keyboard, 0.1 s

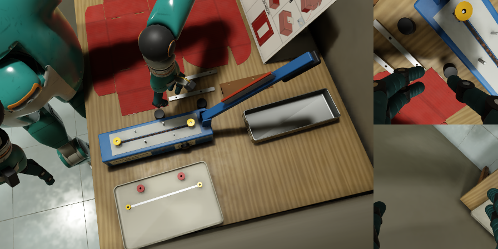R -361 547 50, -24 88 -42, 52 48 71, 126, tips 0 -75 146, 12 74 147, -12 74 147. L -81 709 348, 1 100 0, -52 0 -85, 28, tips 0 24 146, 12 -22 146, -12 -22 147. Base. Camera 829, -4 94 34, 100 5 0

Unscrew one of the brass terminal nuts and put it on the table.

L> a8 s7 e10 x1
